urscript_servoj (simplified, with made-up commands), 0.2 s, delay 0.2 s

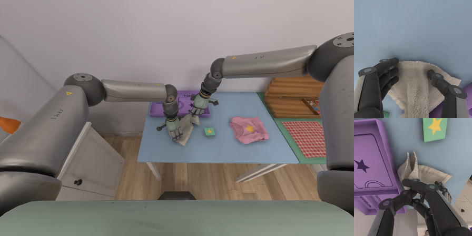R joints 108 25 -126 89 -48 22 -22, 592 -100 903, 1 26 -97, -100 1 0, 0, tips 0 0 140, 23 -13 140, 0 11 151, -23 -13 140. L joints 88 12 -110 85 -68 1 14, 517 21 800, -2 -4 -100, 86 51 -4, 61, tips 0 40 144, 23 -39 147, 0 -39 147, -23 -39 147. Torso joints 722. Base. Head 0 52. Camera 131 -1 1442, 62 0 -79, 0 -100 0
right: servoj([1.8788, 0.4366, -2.1911, 1.5537, -0.8315, 0.3871, -0.3781])
right: rq_move(255)
right: set_thumb([0.000, 0.000, 0.140])
right: set_index([0.023, -0.013, 0.140])
right: set_middle([0.000, 0.011, 0.151])
right: set_ring([-0.023, -0.013, 0.140])
left: servoj([1.5277, 0.2044, -1.9169, 1.4813, -1.1802, 0.0203, 0.2436])
left: rq_move(131)
left: set_thumb([0.000, 0.040, 0.144])
left: set_index([0.023, -0.039, 0.147])
left: set_middle([0.000, -0.039, 0.147])
left: set_ring([-0.023, -0.039, 0.147])
set_torso([0.722])
set_base([0.000, 0.000, 0.0000])
set_head([-0.0015, 0.9013])

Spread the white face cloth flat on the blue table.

right: servoj([1.8781, 0.4355, -2.1913, 1.5509, -0.8315, 0.3888, -0.3787])
right: set_thumb([0.000, 0.012, 0.132])
right: set_middle([0.000, -0.015, 0.139])
left: servoj([1.5241, 0.2034, -1.9192, 1.4746, -1.1777, 0.0235, 0.2385])
left: rq_move(151)
left: set_thumb([0.000, 0.035, 0.146])
left: set_index([0.023, -0.034, 0.147])
left: set_middle([0.000, -0.034, 0.147])
left: set_ring([-0.023, -0.034, 0.147])
set_base([0.000, 0.000, -0.0001])
